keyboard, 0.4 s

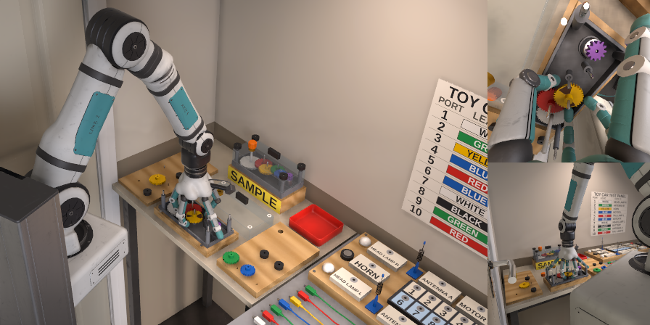R -62 1082 1269, 0 100 0, -94 0 -35, 56, tips 0 -36 146, 113 -37 129, 21 29 146, -21 29 146, -112 -36 130. Base. Camera 1928, 4 58 82, 100 -7 0

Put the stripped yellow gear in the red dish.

> x9 thumb 0 5 0 middle -3 -4 0 ring 2 -2 0 little 1 1 2
